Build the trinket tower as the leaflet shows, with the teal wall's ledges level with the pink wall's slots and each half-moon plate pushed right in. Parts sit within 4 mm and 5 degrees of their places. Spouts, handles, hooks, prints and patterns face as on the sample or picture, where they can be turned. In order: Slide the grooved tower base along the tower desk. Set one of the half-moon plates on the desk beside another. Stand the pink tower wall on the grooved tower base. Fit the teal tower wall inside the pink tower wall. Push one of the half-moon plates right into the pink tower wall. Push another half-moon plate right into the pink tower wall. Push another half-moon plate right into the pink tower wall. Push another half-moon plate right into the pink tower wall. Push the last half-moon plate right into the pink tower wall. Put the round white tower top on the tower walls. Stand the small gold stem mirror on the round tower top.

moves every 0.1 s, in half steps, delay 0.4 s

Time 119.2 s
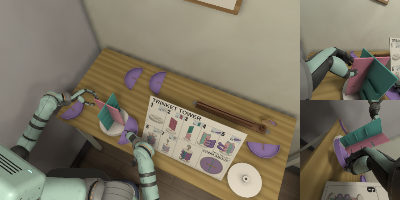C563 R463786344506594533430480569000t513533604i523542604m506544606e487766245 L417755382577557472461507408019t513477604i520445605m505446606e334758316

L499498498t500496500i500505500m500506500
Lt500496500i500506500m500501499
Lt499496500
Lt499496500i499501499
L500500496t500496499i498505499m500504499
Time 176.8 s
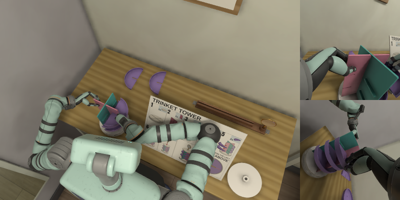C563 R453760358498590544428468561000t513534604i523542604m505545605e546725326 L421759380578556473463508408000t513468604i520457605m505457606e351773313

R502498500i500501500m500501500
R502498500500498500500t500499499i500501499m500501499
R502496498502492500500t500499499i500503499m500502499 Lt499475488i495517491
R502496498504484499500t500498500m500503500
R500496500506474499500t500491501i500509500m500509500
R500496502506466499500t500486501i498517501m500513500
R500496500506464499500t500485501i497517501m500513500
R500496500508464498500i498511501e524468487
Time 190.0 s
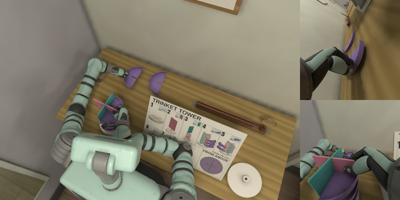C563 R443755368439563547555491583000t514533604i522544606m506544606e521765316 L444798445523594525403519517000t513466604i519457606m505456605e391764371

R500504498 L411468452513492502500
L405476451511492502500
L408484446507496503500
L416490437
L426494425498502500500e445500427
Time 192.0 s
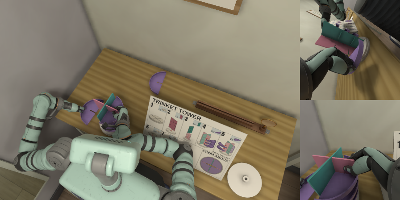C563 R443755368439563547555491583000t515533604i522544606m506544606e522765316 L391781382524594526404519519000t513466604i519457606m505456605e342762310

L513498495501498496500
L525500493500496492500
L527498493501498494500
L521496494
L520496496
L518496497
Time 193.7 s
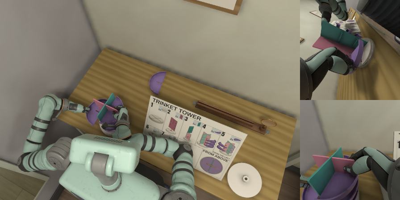C563 R443755368439563547555491583000t515533604i522544606m507544606e522765316 L399781381527593526404523519000t513466604i519457606m505456605e344765311

L514496497
hold
hold
hold
L502498502500506498500
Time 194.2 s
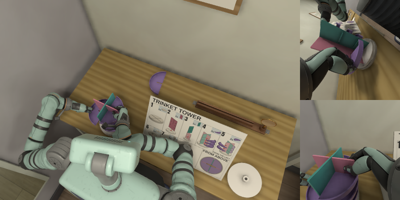C563 R443755368439563547555491583000t515533604i522544606m507544606e522765316 L402781381528593526405523521000t513466604i519457606m505456605e345765313

L503498504502510498500
L503498506502510500500
L503496504502510500500
L507496503500508498500
L510498500500506498500
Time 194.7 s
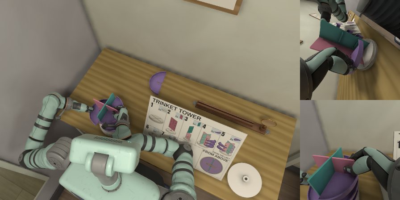C563 R443755368439563547555491583000t515533604i522544606m507544606e522765316 L404781381529592525406523523000t513466604i519457606m505456605e345765314

L511498496
L511496494500498500500
L509496492500494500500
L505496493500494500500
L504496491500494500500
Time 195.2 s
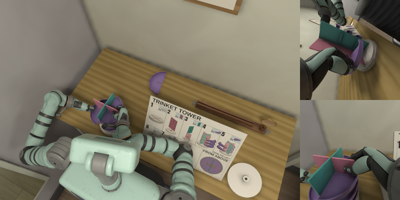C563 R443755368439563547555491583000t514533604i522544606m507544606e522765316 L405781382531592523408524530000t513466604i519457606m505456605e345765318

L504496491500492500500
L504498491502492500500
L504498491502494498500
L502496491500494498500
L503496493500494500500e506510491
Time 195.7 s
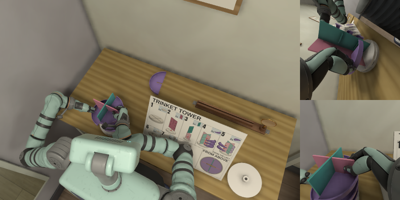C563 R443755368439563547555491583000t514533604i522544606m507544606e522765316 L406781381530592525406524526000t513466604i519457606m505456605e345766316

L503498495500496500500
hold
hold
L507496495500500498500
L515496491497498496500
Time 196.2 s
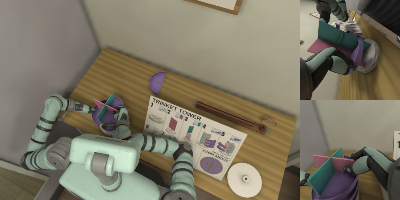C563 R443755368439563547555491583000t515533604i522544606m507544606e522765316 L407781380529592527405524520000t513466604i519457606m505456605e346767312

L517496491
L513496491497500496500
L509498492
L505498495
hold
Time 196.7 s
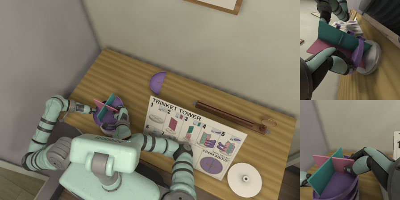C563 R443755368439563547555491583000t514533604i522544606m507544606e522765316 L409781379530592526405525519000t513466604i519457606m505456605e347768312

hold
L506496497500500498500
L509496494499500496500
L513496491499502496500
L515498491
L515496491
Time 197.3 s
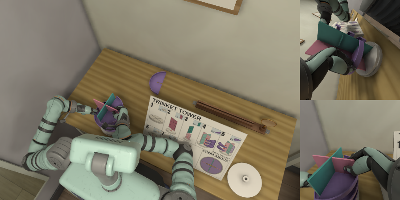C563 R443755368439563547555491583000t514533604i522544606m507544606e522765316 L410781378531592525405527519000t513466604i519457606m505456605e347769311

L513496491
L509498494
hold
hold
R500502498t501520491i495488494m497489494 L505498495500500500500t504478490i498511495m500508495
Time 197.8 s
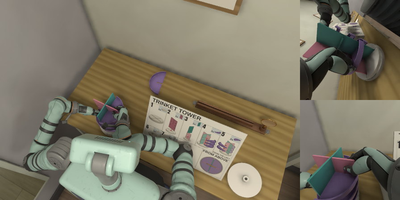C563 R443755368439563547555491583000t514533604i522544606m507544606e522765316 L413781376532591524406528519000t513467604i519457606m505456605e348770311

Rt500507497i498496498m499496498 L505496495t501492498i499504499m500503499
R502502498t500499500i500501500m501500500 L504496497t500501500i500499500m500499500
R504500497t501499500i501501500m504501500 L502496498t500501500i500499500m500498500
Rt500498500i501502500m502502500 Lt500501499i500495501m500498500
R504494497t500498500i500502500 L497494496t501501499m499497500
R501480496t499495500i500507500m501507499e501482514 L493480493t501504499i500491499m499494500
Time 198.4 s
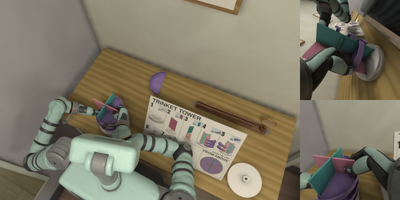C563 R443755368439563547555491583000t513533604i521544605m502544606e522765316 L413781376532592524406528519000t513468604i519457606m505457604e348770311

R498464492t499489500i499511500m500512499e499466525 L488462488t500510500i500488498m500488501
R498454492i500510499m499511499e497462527 L483452487t500508501i501486499
R498450490t499494500i499507500e495460527 L479444486i501490500
R498450490i499503500e495458525 L472428491501496496500i501496501
R498452492e495456525 L463418499503494493500i501500500
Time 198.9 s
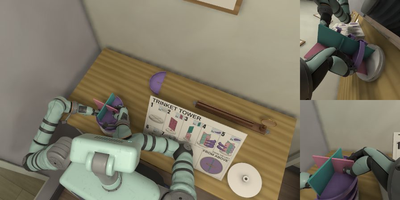C563 R444754368439563547555492583007t514529604i522548606m507548606e522764317 L412780376532591524406528519006t513472604i518454607m504453604e347769311

R498456492e496454523 L462422515502492491500
R498462492e498456521 L468434535502488489500
R499476494e498470513 L482450552502486487500
Re499490504 L499464567500484488500
R502496498 L523476579498484490500
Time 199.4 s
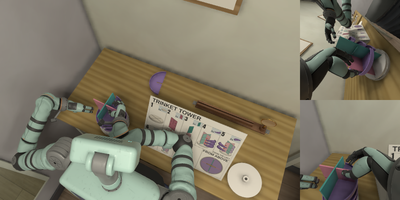C563 R443742366439563547555492583026t513520604i521558605m506559605e521753324 L405762374534590526406530517025t513480605i519442606m505442606e340759310

L546484583496486491500
L563494582497488494500
L572500578495490497500e533500587
L577508573496490499500
L580514568496490503500
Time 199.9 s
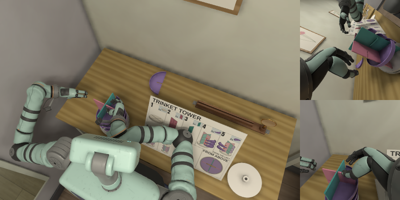C563 R442737365439564547555491583026t513520604i520559605m506559605e521747327 L403751390539587530408540505025t513480605i520442605m505442606e339755322

L583522561497490505500
L584528557497492507500
L586538553498492509500
L585546549498490511500e566518559
L584552543500490512500
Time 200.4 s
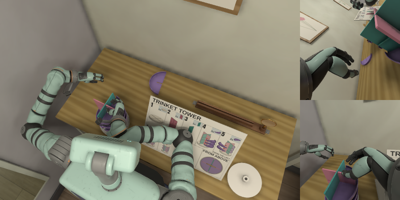C563 R442737366439564547555491583026t513520604i520559605m506559605e521747327 L420752410539588529409542495025t513480605i520442605m505442606e347753346

L581558537503490516500
L577562532503490518500
L570562525503492516500
L556550518503494514500
L538536509504496509500
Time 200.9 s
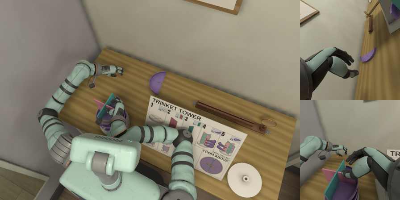C563 R442737366439564547555491583026t513520604i520559605m506559605e521747327 L444764427528592528407533486025t513480605i520442605m505442606e363755363

L521518502503498506500
hold
hold
hold
L502498498
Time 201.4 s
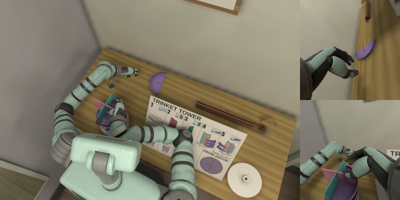C563 R443737366439563547555491583026t513520604i520559605m506559605e521747327 L460779434514594531404521480025t513480605i520442605m505442606e379759370

hold
hold
hold
B499503495
B496511482
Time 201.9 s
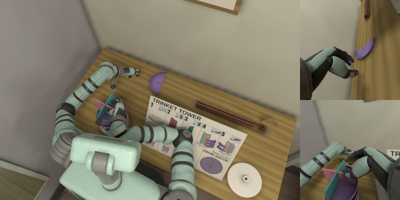C563 R442737365439563547555491583026t513520604i520559605m506559605e521747327 L461780434513594531404520480025t513480605i520442605m505442606e380760370

B492522465
B489533450
B488539442
B487540440
B488535446
B491528457
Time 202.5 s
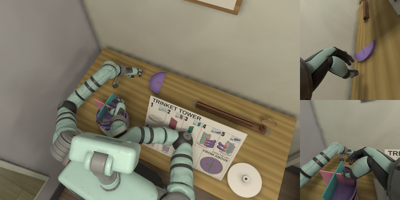C563 R444737366441563550559492580026t513520604i520559605m506559605e519747324 L466780434514594531403519485025t513480605i520442605m505442606e380760375

B495517474
hold
hold
hold
hold
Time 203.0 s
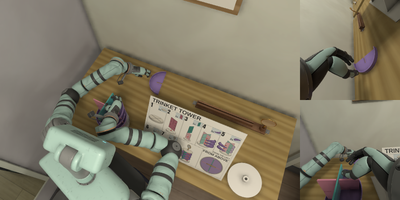C563 R441737371452564560573491567026t513520604i520559605m506559605e509747314 L476780433521594527402520503025t513480605i520442605m505442606e384760392

hold
hold
hold
hold
L508514498
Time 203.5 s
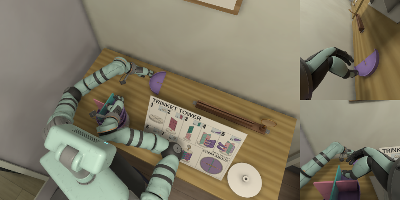C563 R444737371454563562575492565026t513520604i520559605m506559605e508747313 L480780433521594527402520506025t513480605i520442605m505442606e384760393

L511534499
L512550501
L512554501500498500500
L508548498
L503534496
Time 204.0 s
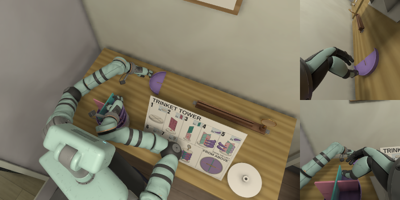C563 R443737372454563562575491565026t513520604i520559605m506559605e508747313 L480782433521594527402520506025t513480605i520442605m505442606e384760393

L500518496
hold
L501498497
hold
hold
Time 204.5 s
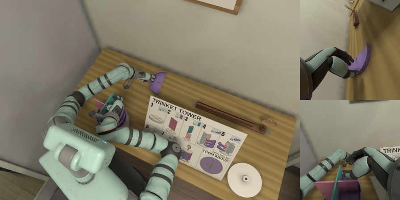C563 R443737372454564562575491565026t513520604i520559605m506559605e508747314 L482795434521594527402520506025t513480605i520442605m505442606e387766389

L499508498t500495500i500503500m501503500
L499520498t500493500i500505500m501506500
L499524498502500499500i500505500
L499520498t500494500i500505500m500506500
L499510498t500494500i500505500m500506500
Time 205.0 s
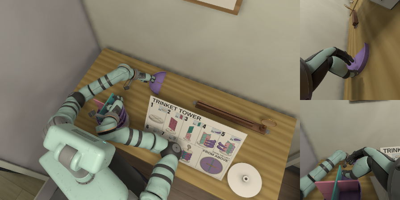C563 R443737372454563562575491565026t513520604i520559605m506559605e508747314 L482797434521594527402520506025t513480605i520442605m505442606e388766389

Lt500494500i500505500m500506500
Lt500494500i500505500m500506500
L498496496t500493500i500506500m500506500
Lt500498499i500506500m500502499
Lt500492498i499503499m499505498
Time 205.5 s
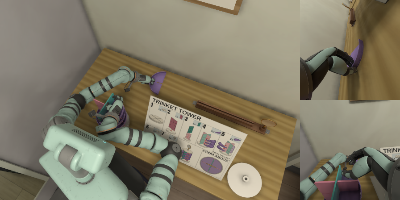C563 R443737372454564562575491565026t513520604i520559605m506559605e508747314 L482803434521594527402520506007t513470605i520450605m506451606e388768387

Lt502480491i498507496m498510494
Lt503470485i497512494m498514492
Lt504468482i497514493m498516490
L501496497
Lt504470483
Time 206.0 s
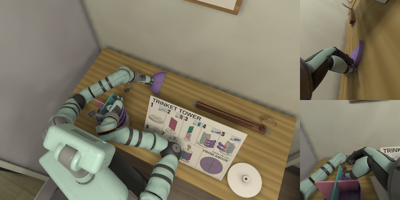C563 R443737372454563562575491565026t513520604i520559605m506559605e508747313 L482802434521594527402520506000t513468606i520455606m506455606e388769387

hold
hold
hold
Lt504469483i494512494
hold
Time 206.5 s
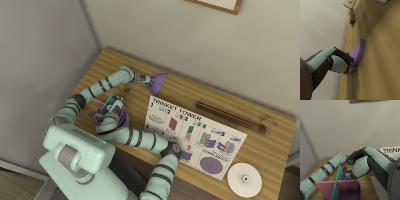C563 R443737372454563562575491565026t513520604i520559605m506559605e508747314 L482802434521594527402520506000t514466605i523456605m507455606e388769387

hold
hold
hold
hold
hold
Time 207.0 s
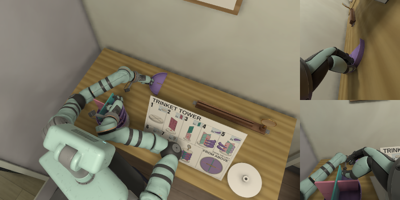C563 R443737372454563562575491565026t513520604i520559605m506559605e508747314 L482803434521594527402520506000t513465605i521456605m507455606e388769387

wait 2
L501474497
L501450497
L500424496
L503406492
L505396484e504466525
L509392478
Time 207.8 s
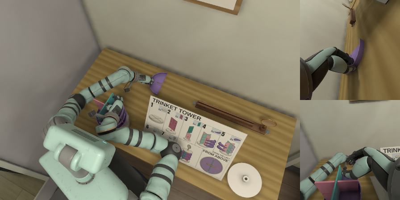C563 R443737372454563562575491565026t513520604i520559605m506559605e508747314 L482802434521594527402520506000t513465605i521455605m507455606e388768388

L510394470
L509396464499500498500
L503396462
L498396461
L497398459
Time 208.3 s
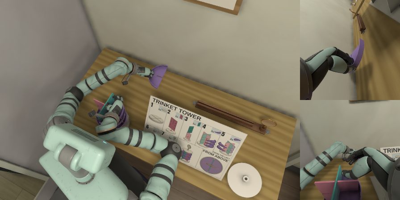C563 R443737372454563562575491565026t513520604i520559605m506559605e508747314 L483777431521594528402520506000t513465605i521455605m507455606e387759394

L498398456e514446520
L500398455e521442519
L502398454e522438518
L503402456500500500500
L502410459
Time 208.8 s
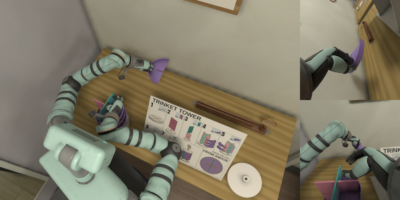C563 R443737372454563562575491565026t513520604i520559605m506559605e508747314 L484749421521594527402521505000t513465605i521455605m507455606e388744401

L501428466
L501448475
L502472486
L501488493500500500500
hold
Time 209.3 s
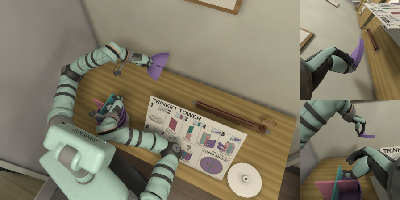C563 R443737372454563562575491565026t513520604i520559605m506559605e508747314 L484725411521594528402520505000t513465605i521455605m507455606e393727406

hold
hold
B500497505
B500490518
B500480536
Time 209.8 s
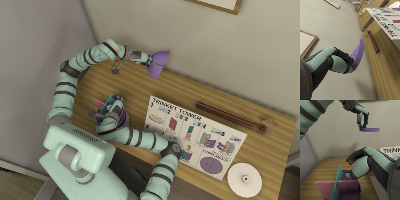C563 R443737372454564562575491565026t513520604i520559605m506559605e508747314 L484716407521594527402520505000t513465605i521455605m507455606e394722406

B500471551
B500466558
B499467557
B499472549
B500481535
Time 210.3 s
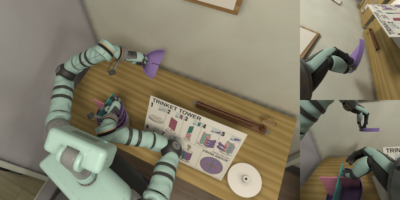C563 R439737369449564558570491571026t513520604i520559605m506559605e509747315 L478717408519594529402520498000t513465605i521455605m507455606e390722401

B500491517
B499494512
B496488524
B494479542
B492472554
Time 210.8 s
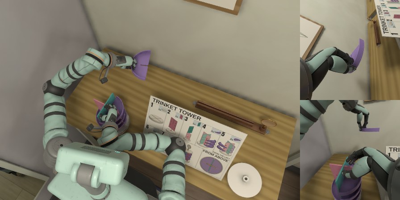C563 R435736359440563548557491582026t513520604i520559605m506559605e512747320 L466716404513594532404520481000t513465605i521455605m507455606e379722382

B492468559
B492469557
B493475548
B495484532
B498493514
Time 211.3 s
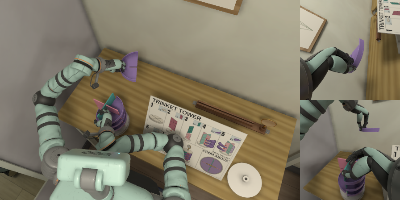C563 R429737350434563540545491589026t513520604i520559605m506559605e512747321 L453716399509594533408520468000t513465605i521455605m507455606e372721367

hold
hold
hold
hold
hold
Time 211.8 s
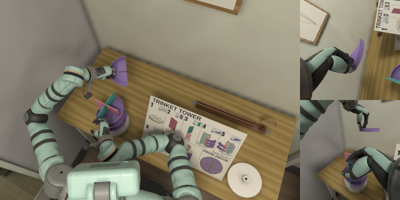C563 R426737341429563531533491594026t513520604i520559605m506559605e511747323 L444716392504594534412520456000t513465605i521455605m507455606e366722347

hold
hold
hold
Re494518492
Re479550473
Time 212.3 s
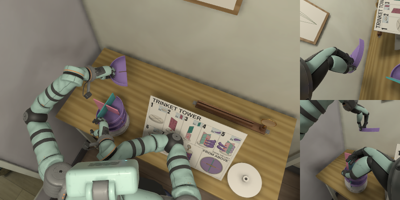C563 R425737341429563531533491594026t513520604i520559605m506559605e511747323 L444716392504594534412520456000t513465605i521455605m507455606e366722348

Re468566458
Re464564454
Re462556452
Re474536467
hold
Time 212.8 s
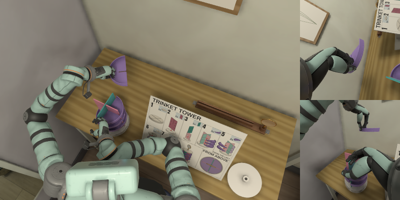C563 R425737342429564531533492594026t513520604i520559605m506559605e508752320 L444716393504594534412520456000t513465605i521455605m507455606e366722347

hold
hold
R518498507500502502500t500498500i500502500m499502500e523492513 L502476496
R537498518500504502500e551484527 L498456496
R557500529498506502500e572474534 L488446501504504500500
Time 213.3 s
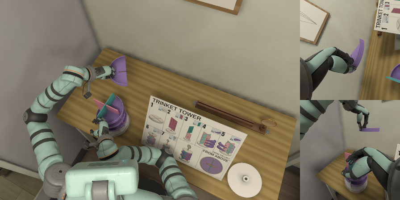C563 R425737341429564531533492594026t513520604i520559605m506559605e501764311 L444716393504594534412520456000t513465605i521455605m507455606e366722347

R568500536496508502500e575482524 L472444509506510500500
R572500536496512500500e556500505 L445452517508516498500
R568502532498518498500e538512494 L423464522508520498500
R557512529500520498500e529518487 L404482527504520500500
R548524533502520498500e529520485 L400500527500520500500
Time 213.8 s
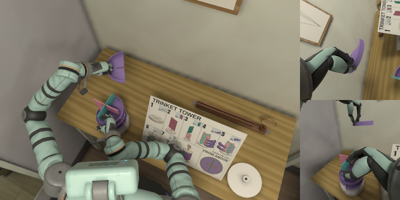C563 R434737347430563533537493593030t513518604i520560605m505561605e510761315 L442708393505593536411521459000t513465605i521455605m507455606e367717348

R532530532504516498500e528510491 L403522523498518500500
R514532531504512498500e526500499 L409540515496518502500
R499528526502508498500e514494503 L420558502494518504500
R489522517 L430574490494520504500
R490510507 L443586479496520502500
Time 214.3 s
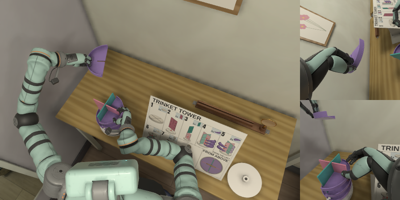C563 R450742357436564543551493586030t513518604i520560605m505561605e521764314 L418703401514592537406523477000t513465605i521455605m507455606e359718343

L455592470498520502500
R502496496 L466594464498518504500e482564463
L474596461498518504500
L478598459498520502500
L480598457500520500500
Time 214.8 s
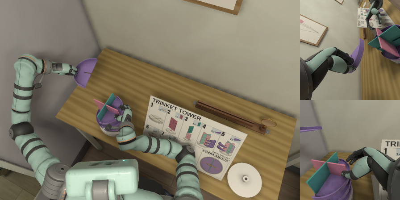C563 R449748363439564547555492583030t513518604i520560605m505561605e525764314 L399723400519593531403522494000t513465605i521455605m507455606e350728334

L484594455500518500500
L490586457500516502500
L498564464500514502500e507542472
L503542472500510500500
L505520484
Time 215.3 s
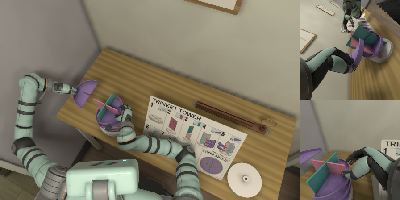C563 R450748363439564547555492583030t513518604i520560605m505561605e525764314 L391750389524593527403521511000t513465605i521455605m507455606e346746322

hold
hold
L500496498
hold
hold
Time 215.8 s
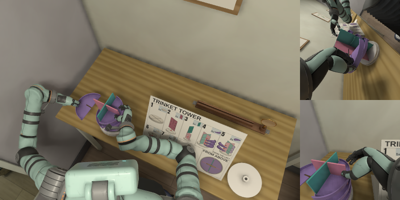C563 R450748363439564547555492583030t513518604i520560605m505561605e525763314 L391764382526593526404521520000t513465605i521455605m507455606e346756314

hold
hold
hold
R500496496
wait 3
R492506504t500504500i500495500m500496500
R483516511502500500500
R481520515t500504500i500494500m500496500
R483520513t500504500i500494500m500496500
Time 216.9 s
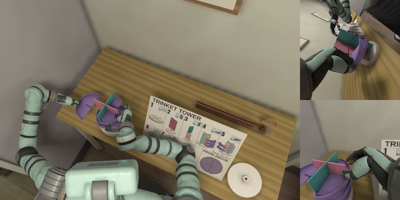C563 R449748363439564547555492583030t513518604i520560605m505561605e524763314 L391764383525593525404521520000t513465605i521455605m507455606e346756314

R483518511i500494500m500496500
R483516511t500503500i500494500m500496500
R492508506t500503500i499494499m500496500
Rt500503500i499494499m500496500e502492506
R502496498t500503500i500495500m500496500
